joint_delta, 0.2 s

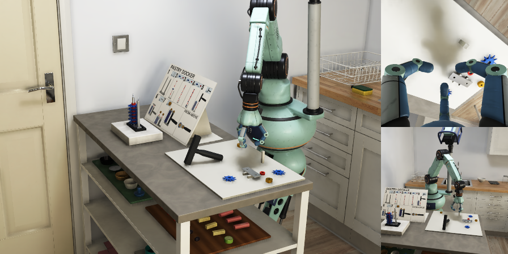R joints -43 31 106 -6 40 -42, 347 332 949, 0 -1 -100, 0 100 -1, 47, tips 0 -32 133, 27 15 133, -27 15 132. Torso joints 308. Base. Camera 1498 1942 1717, -46 -82 -33, -88 48 1

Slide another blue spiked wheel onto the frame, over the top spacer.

R446538461496502542501t500499500i501500499m499500500
